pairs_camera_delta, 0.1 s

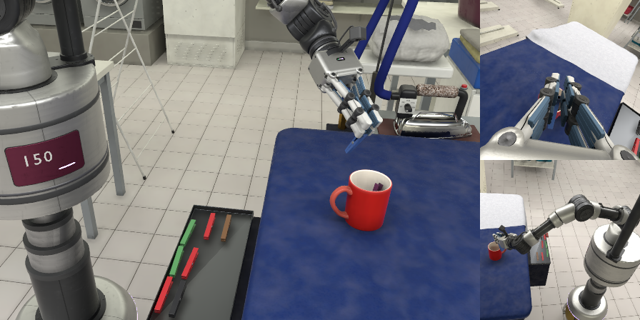R 232 -71 854, 35 85 -41, -91 20 -36, 10. Camera 1471, 1 -86 -51

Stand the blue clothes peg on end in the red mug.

position x=+9 y=+10 z=-17 rotation rx=-8.0 ry=+1.5 rz=-3.7 grip=-10
